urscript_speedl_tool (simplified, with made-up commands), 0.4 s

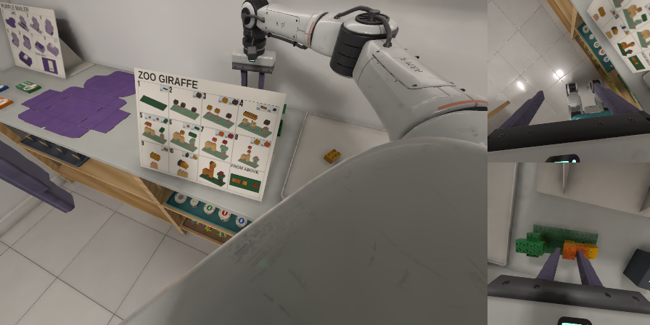R 31 395 605, 0 100 -1, -97 0 25, 42. L -277 204 61, 0 100 0, 80 0 60, 128. Base. Head -37 52. Camera 498, 0 78 62, 100 0 0

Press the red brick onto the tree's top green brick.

right: speedl(in_tool([0.001, -0.080, -0.097, -0.01, -0.02, 0.16]), a=5)
right: rq_move(171)
left: speedl(in_tool([0.000, 0.000, 0.000, 0.00, 0.00, 0.00]), a=5)
left: rq_move(0)
set_base([0.000, 0.000, 0.000])
set_head([0.00, 0.00])
